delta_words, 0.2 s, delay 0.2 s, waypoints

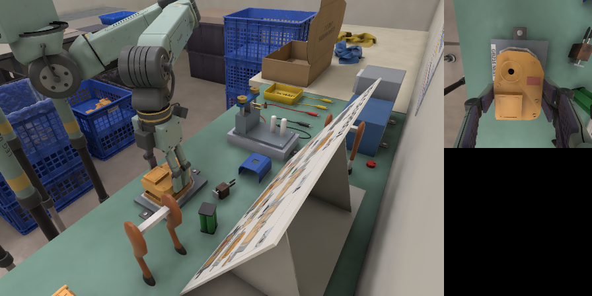R -137 402 461, 0 100 0, 84 0 -54, 69. Base. Camera 461, -2 58 81, 100 3 0

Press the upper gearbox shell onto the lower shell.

R down 15 tipaway 0 close 2 B500500500
